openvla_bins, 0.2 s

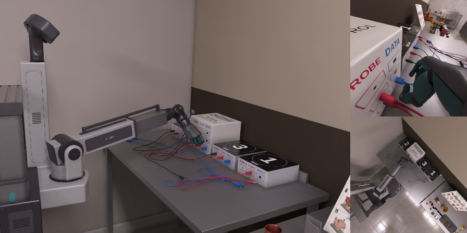R 144 156 1949, 35 79 49, 47 31 -83, 9, tips 18 28 104, 18 68 106, 6 36 87, -9 32 79, -18 32 71. Base. Camera 683, 3 -97 -24

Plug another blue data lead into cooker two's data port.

113 115 131 128 101 122 25 128 128 128 128 128 128 128 128 128 128 128 128 128 128 128 128 128 128
